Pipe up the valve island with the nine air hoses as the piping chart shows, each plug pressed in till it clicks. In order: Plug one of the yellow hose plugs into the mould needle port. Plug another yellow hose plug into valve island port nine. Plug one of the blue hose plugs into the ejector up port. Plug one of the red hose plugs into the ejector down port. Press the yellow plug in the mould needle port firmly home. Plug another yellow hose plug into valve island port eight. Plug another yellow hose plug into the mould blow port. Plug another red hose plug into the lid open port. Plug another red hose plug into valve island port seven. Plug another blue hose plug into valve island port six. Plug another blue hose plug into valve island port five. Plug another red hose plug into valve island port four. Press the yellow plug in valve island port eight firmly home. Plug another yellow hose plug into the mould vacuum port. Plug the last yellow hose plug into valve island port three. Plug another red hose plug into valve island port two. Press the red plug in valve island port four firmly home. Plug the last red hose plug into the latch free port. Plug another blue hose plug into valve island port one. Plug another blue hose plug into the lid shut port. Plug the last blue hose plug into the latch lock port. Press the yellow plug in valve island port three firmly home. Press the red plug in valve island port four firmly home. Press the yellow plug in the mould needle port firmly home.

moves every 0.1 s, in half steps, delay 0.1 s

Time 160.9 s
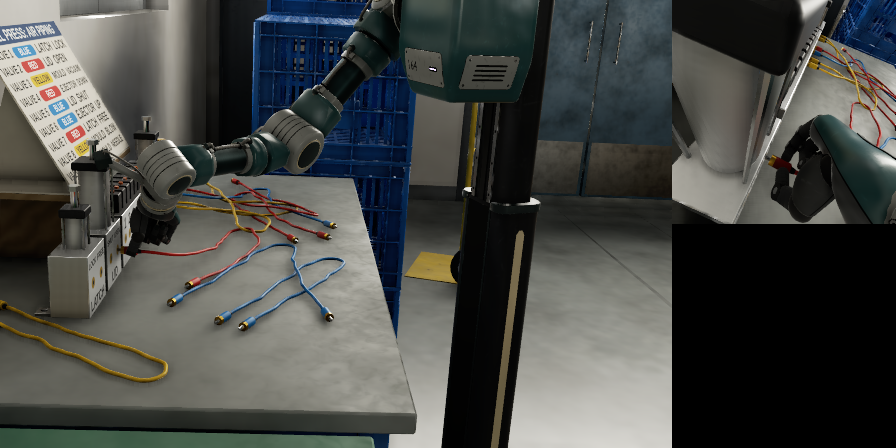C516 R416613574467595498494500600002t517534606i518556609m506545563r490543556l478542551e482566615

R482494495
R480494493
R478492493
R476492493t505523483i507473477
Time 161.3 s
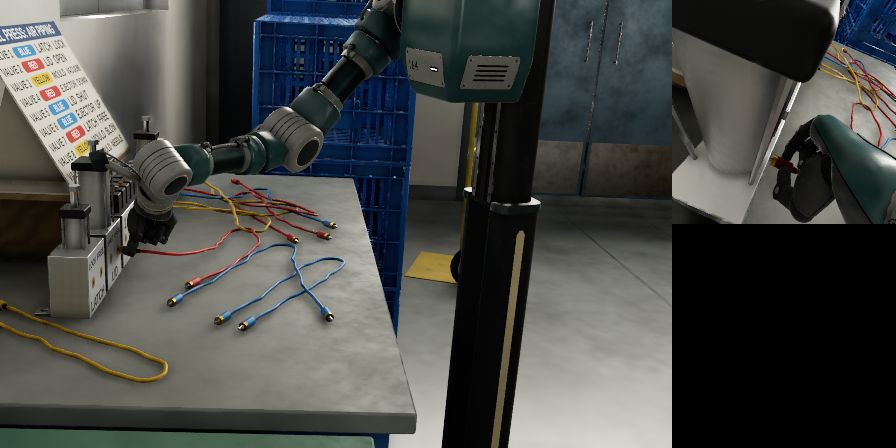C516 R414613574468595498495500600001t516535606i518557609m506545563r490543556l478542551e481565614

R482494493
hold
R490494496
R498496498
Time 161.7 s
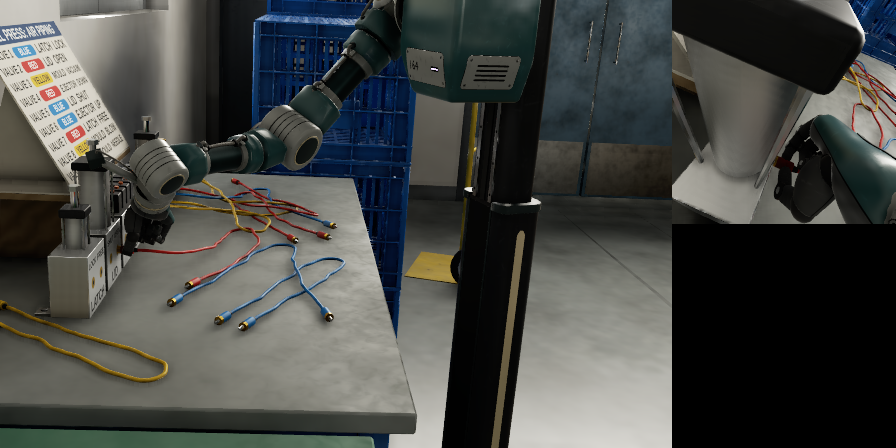C516 R413613574468595498495500600001t515536606i518558609m506545563r490543556l478542551e480564613

R502496500500498502500
hold
hold
hold
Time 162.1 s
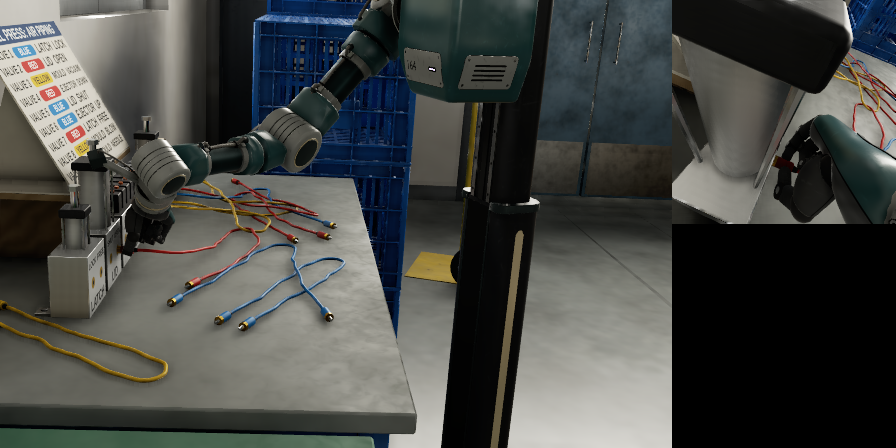C516 R413613574467594498494500600001t515536606i518558609m506545563r490543556l478542551e481565614

Re490494504
Re482488509
Rt505520486i506476481e479486511
Rt502509495i502488494
R502494498t500499500i500500501
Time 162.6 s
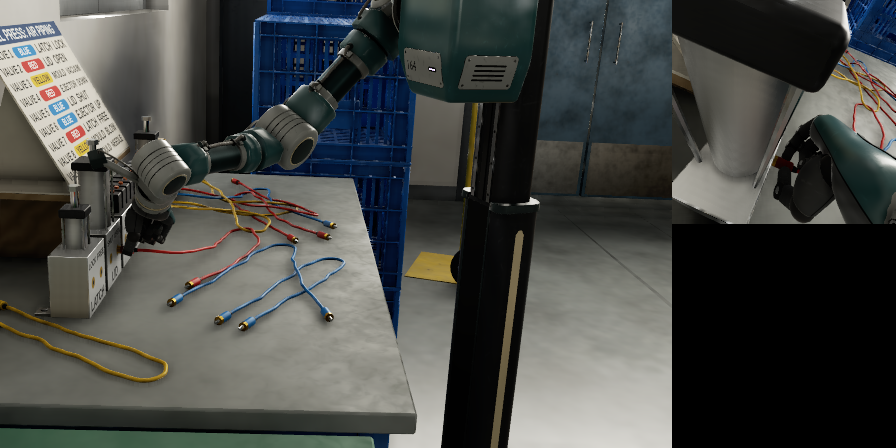C516 R413613574467594498494500600001t516536606i518558609m506545563r490543556l478542551e479564616

Ri500501500
R502494498t500498500i500502500
R510482500t500497500i500502499
R520464499500498500500t500495500i499505499e512512505
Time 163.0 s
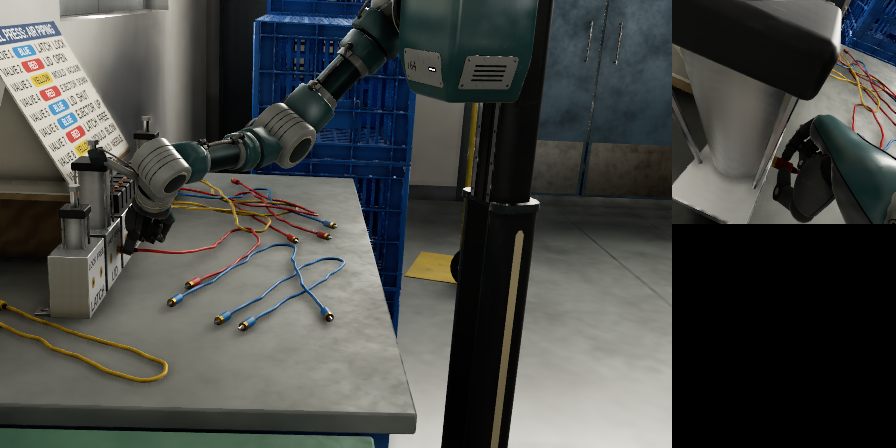C516 R413612574467594498494500600003t515534606i518559610m506545563r490543556l478542551e478564616

R532458508498492500500t501494500i499508499m500499505r500499502l500499501e550540500
R547464528492478500500i499506499m500498507r500498506l501498505e570564535
R560474551488464499500i500503499m500499508r500498504l500499504e566566587
R565480569484450499500t501500500m500500506r500498507l501499506
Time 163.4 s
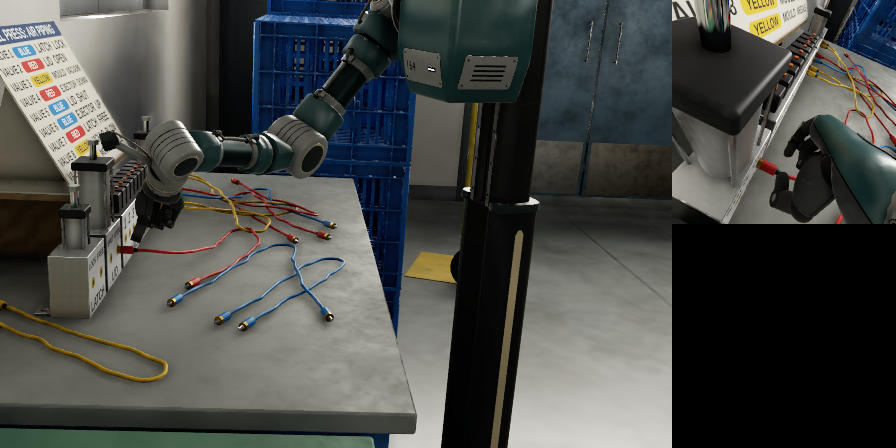C516 R419605575468594493487503599012t516528606i517566608m506544567r490542558l478541552e486571619

R572490580478436497500m500500504
R582500590478426493500m500500503r500499505l501499504e577530684
R588502596480418493500r500500502l500500502e581502700
R592504596486414493500e574464712
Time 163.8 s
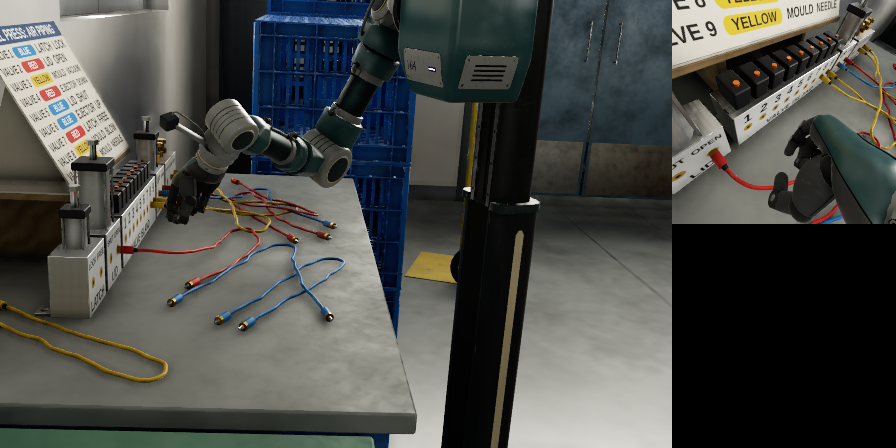C516 R433603589478592469449517584012t517528606i517567608m506543573r490540565l479539558e499580649

R591504598490412496500r500500501l500500501e564422719
R593506599494412498500e556378715
R592508596496414502500e541338698
R586508588498420502500e518310665
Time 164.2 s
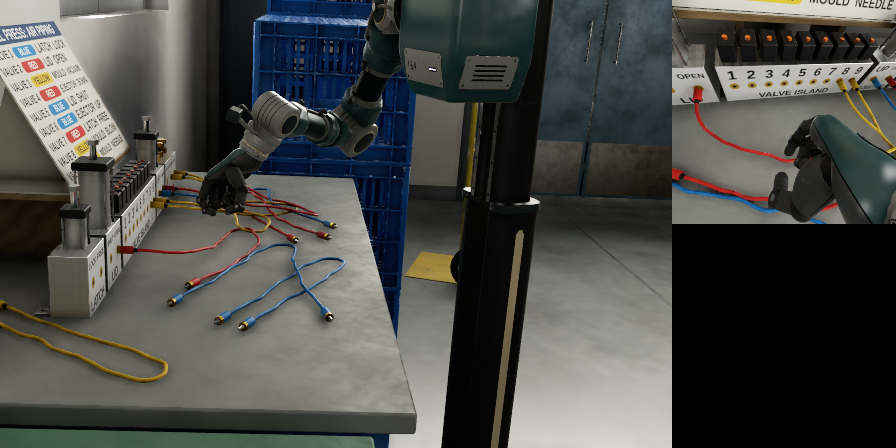C516 R453604609505590457411524540012t517528606i517567608m506543574r490540566l479539560e513567691

R567506567498436504500
R548504548498454504500
R538506540498464506500
R536506540498464506500
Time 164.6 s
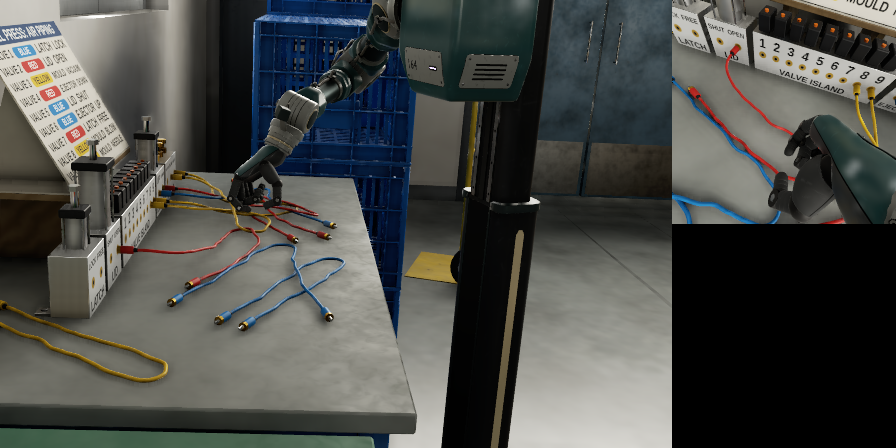C516 R467605622521590461402522499012t517528606i517567608m506543574r490540566l479539560e515535716

R536506538498466506500
R533506532498468504500e485424513
R533506526498472504500e521464513
R531506525498474506500e563500515
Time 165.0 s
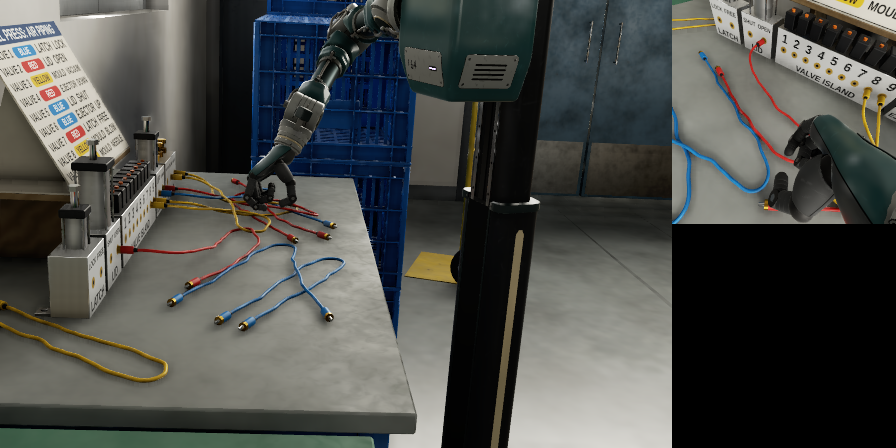C516 R475606631527590465405518473012t517528606i517567608m506543574r490540566l479539560e511516721

R529506529498476506500e596526513
R529506529496476506500e608538505
R529504527496476506500e608540497
R531506527496472508500e603538491
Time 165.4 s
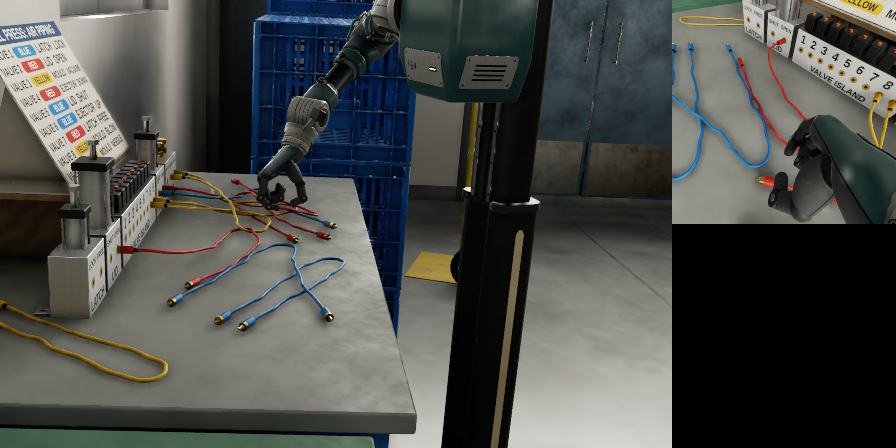C516 R481607636529590468411513457012t517528606i517567608m506543574r490540566l479539560e528520723

R535508530494468508500e591532486
R539510532492466508500e579526484
R538510534492466510500e567520481
R533518530492468508500e555530479
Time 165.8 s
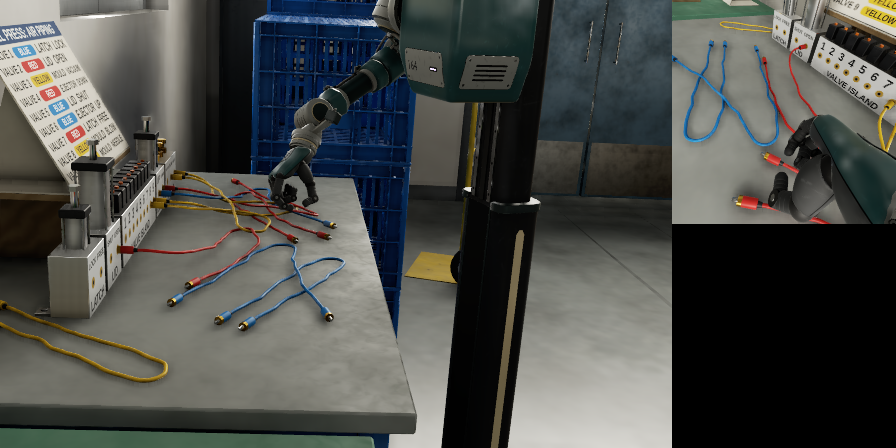C516 R487608643530590470420507440012t517528606i517567608m506543574r490540566l479539560e547527720

R527530523494474506500e543540474
R515528513496484504500e527536479
R508514502498492502500
R500502498
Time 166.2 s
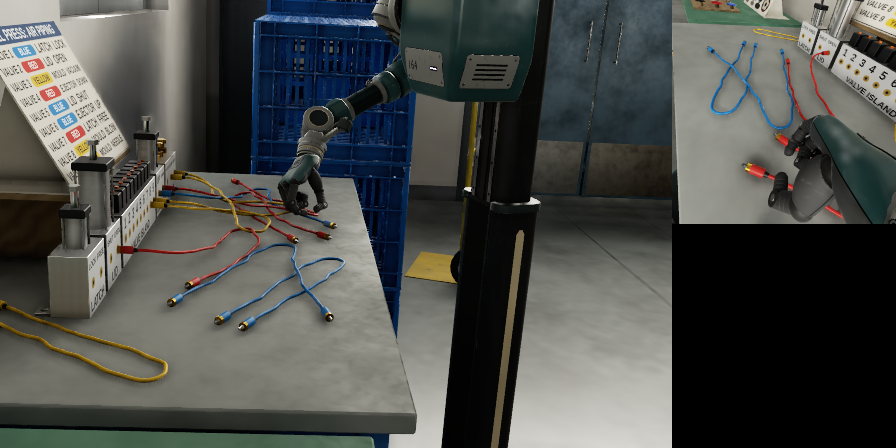C516 R493613648531590471432500427012t517528606i517567608m506543574r490540566l479539560e556533715

hold
hold
hold
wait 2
R498500496
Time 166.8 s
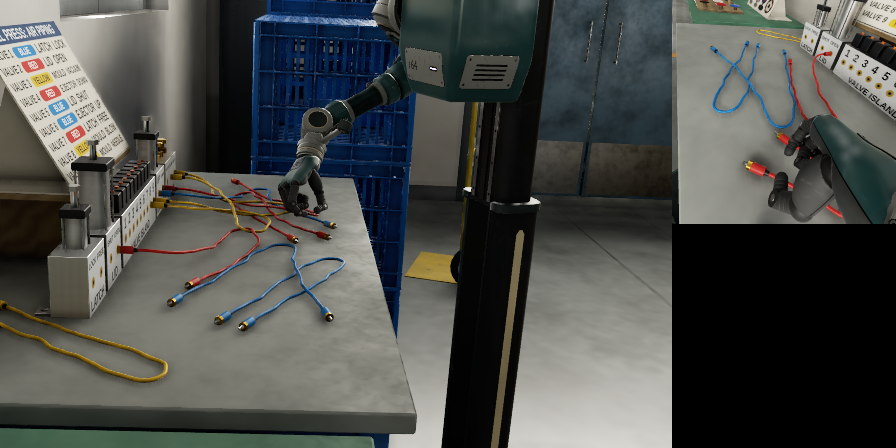C516 R493613648531590471433499426012t517528606i517567608m506543574r490540566l479539560e556533715

hold
hold
hold
R512514491502502500500e521518487
R525528481502504500500e537534474
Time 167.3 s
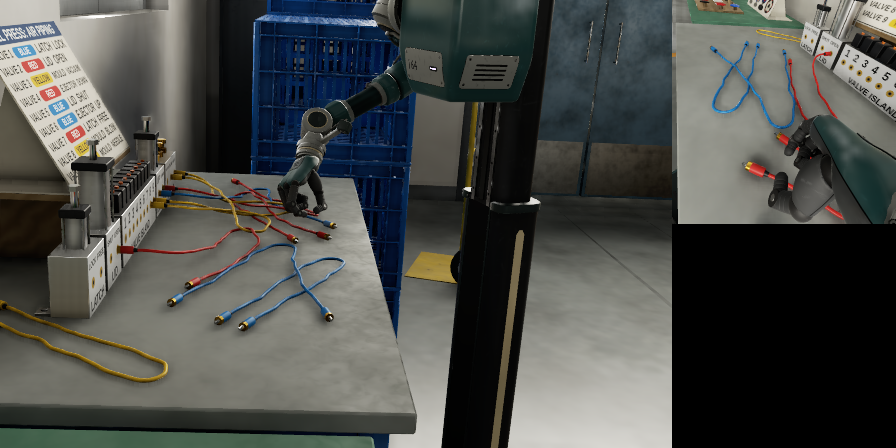C516 R492613648531590471433499426012t517528606i517567608m506543574r490540566l479539560e556533715

R531538475500506500500e539536470
R527540479500504500500e525526477
R517540487
R508536492
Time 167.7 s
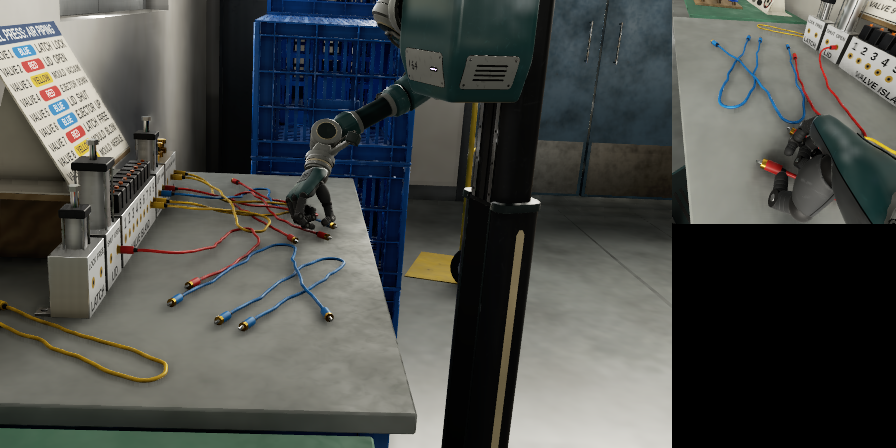C516 R498620644530591470431500428012t517528606i517567608m506543574r490540566l479539560e562539710

R502522496
hold
hold
Rt500502501i500498501
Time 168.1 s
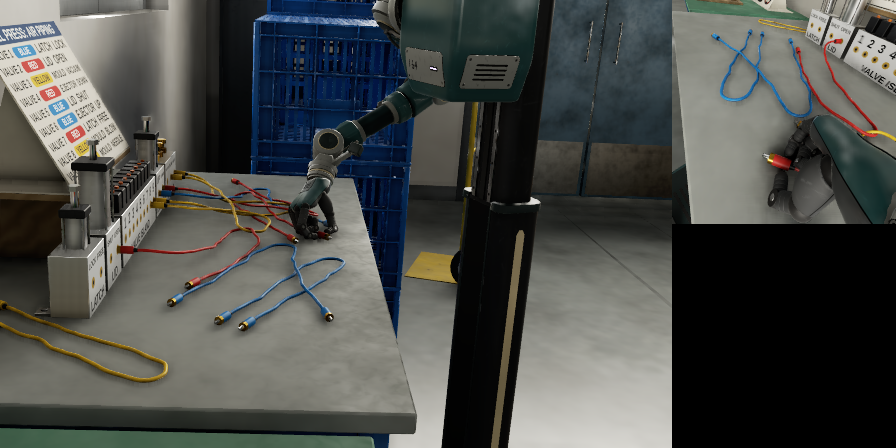C516 R499624644530591470430500428012t517528606i518566607m506543574r490540566l479539560e562542709

Rt500504501i500496501
hold
Ri500495500
Rt499502500i500495500
Ri500495500
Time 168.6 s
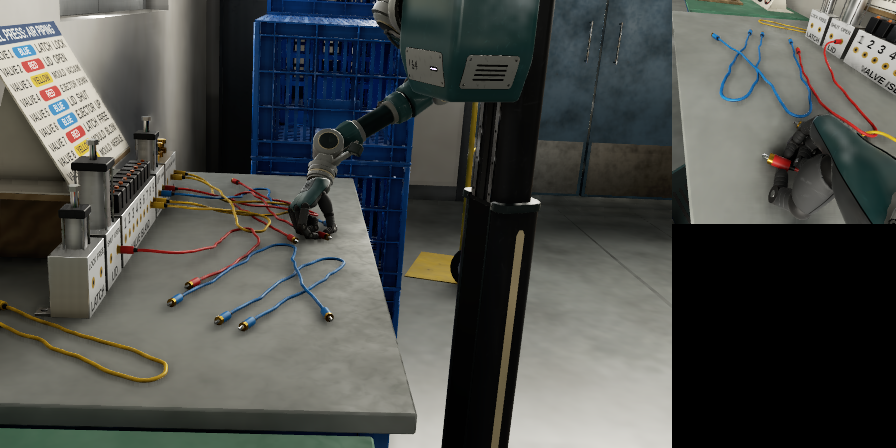C516 R498624644530591470430500428007t518531606i518563608m506543574r490540566l479539560e562542709

Rt499502500i500496500
Ri500500501
Rt500502499i501498499m500500499r500500499l500500499
Rt500505497i501494497m500500497r500500497l501500497
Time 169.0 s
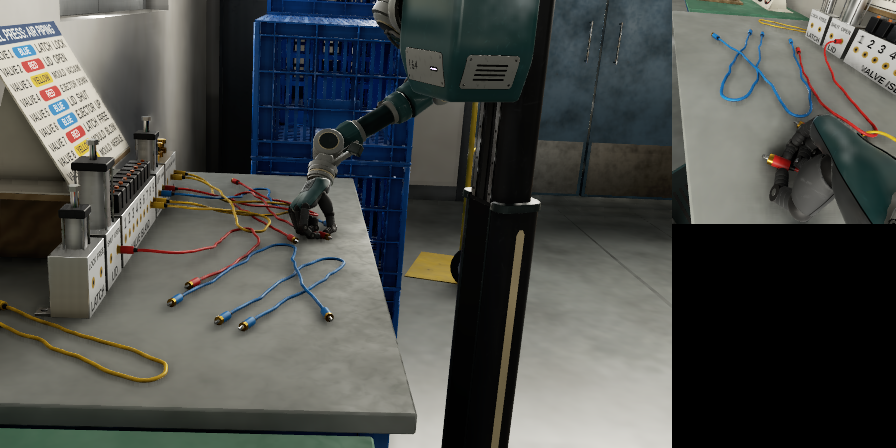C516 R498624644530591470430500428003t518533606i518559607m506543574r490540566l479539560e562542709

R500502498t501508496i502491495
R500494498t500509496i501490496m500500497r500500497
R500484500m500500497r500500497l501500497
R498468500496502496500t500506498i501494498m500500497r500500497
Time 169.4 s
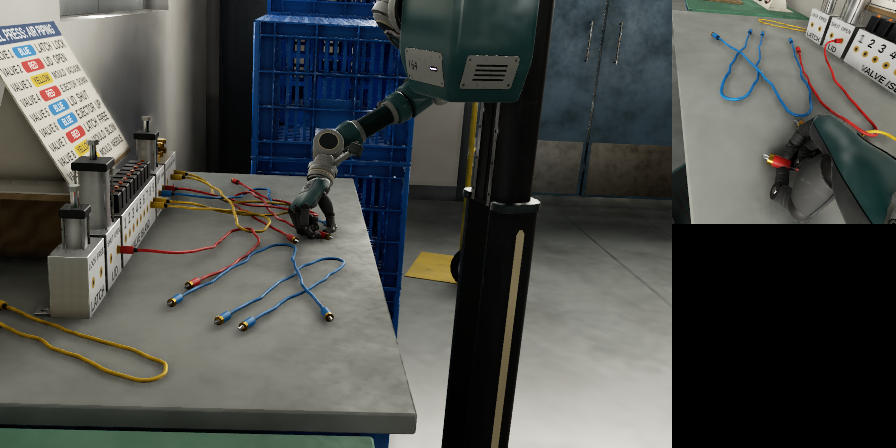C516 R499624644530591470430500428001t518534605i519557606m506543571r490540563l479539557e562542709

R494460502492502492500t500503499i501497499m500500497r500500497
R494456504490500490500m500500497r500500497l500500498e502492504
R494458504490498490500m500500497l500500498e508506494
R496472502i500496498m500500497r500501497e510510490
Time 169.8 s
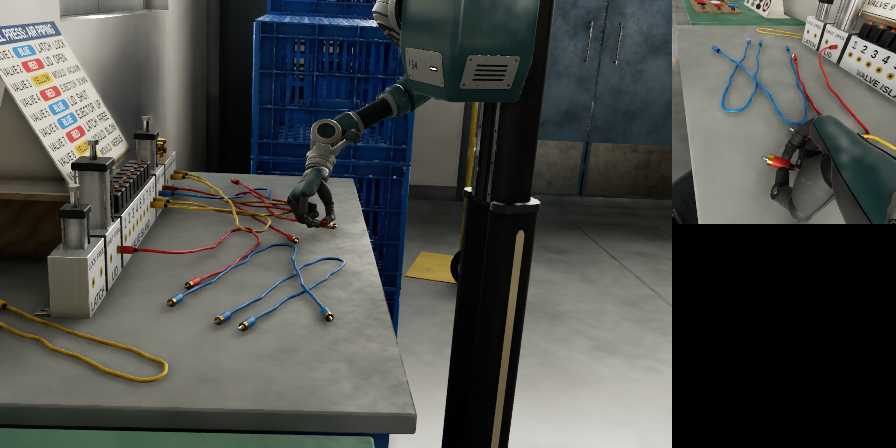C516 R498617644534588467430500429002t518534606i519558608m506543567r490540560l479539554e562539710

R498488498498500496500
Rm500501498l500501499
hold
Rr499501499
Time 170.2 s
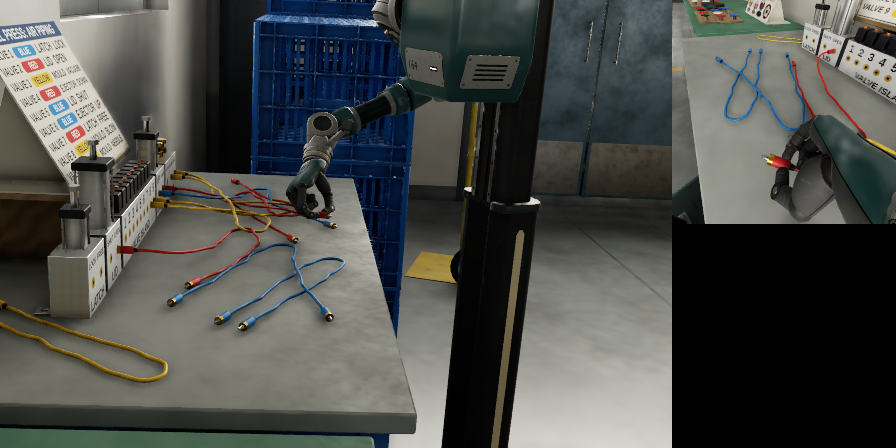C516 R498613645537586464430501428002t518534606i518558608m506544564r491540557l479539552e563540709

hold
Rr499502499l500501499
hold
hold
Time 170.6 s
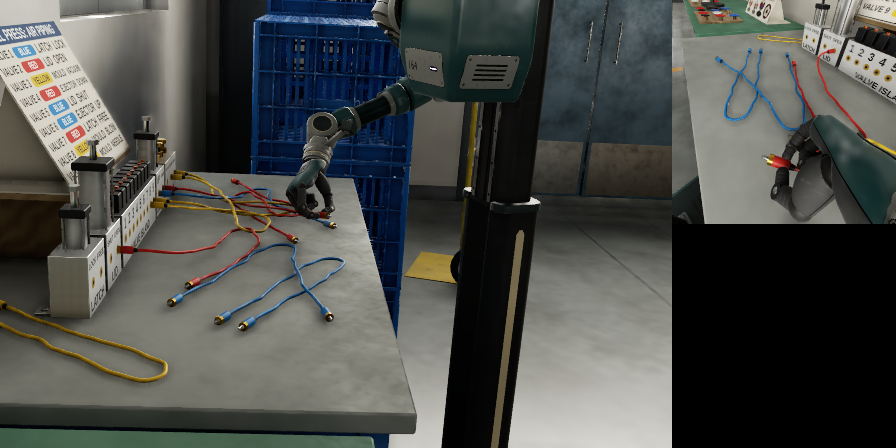C516 R498613645537586464430501428002t518534606i518558608m506544564r490541557l479540552e563540709

hold
hold
Ri501495497
Rt501507496i502492495r500500501l500500501e492492508
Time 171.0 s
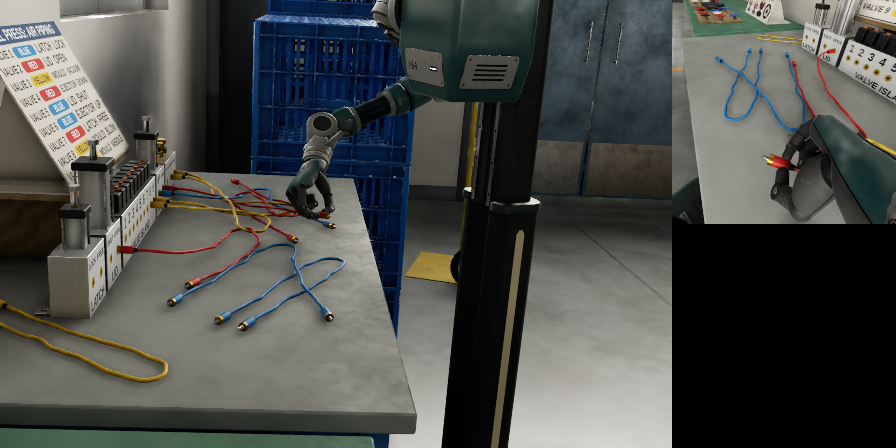C516 R498613645537586464430501428002t518534606i518558608m506544564r490542556l478541551e563540709

Rt501512494i502488493e483478519
Ri502488493r500501500e473470525
R490498496498506502500t502513494i503487493l500500499e475476521
R466496490498522502500
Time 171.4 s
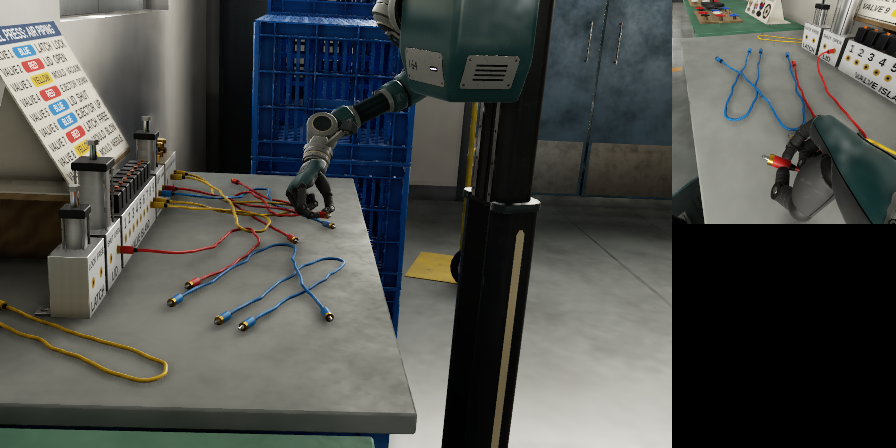C516 R498613645537586464430501428001t518534605i518557607m506544563r490542557l478541552e560537712

R441494483496542504500m500501499r500500499
R417492478496562504500t501513493l501501500
R403492473496572506500t501514492i503487492e517548469
R397490471498574508500t502517490i504484490e535582436
